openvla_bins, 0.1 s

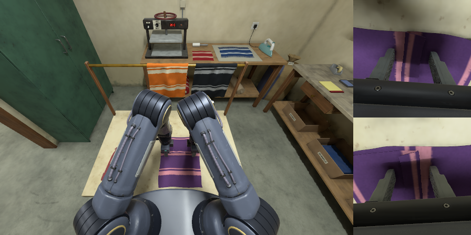R 106 213 846, 0 66 75, 0 75 -66, 54. L -65 212 846, -1 65 76, 0 -76 65, 54. Base. Head 0 50. Camera 1599, 0 -64 -77

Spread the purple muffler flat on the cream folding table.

128 129 127 129 128 128 143 128 129 127 128 128 128 144 128 128 128 128 128
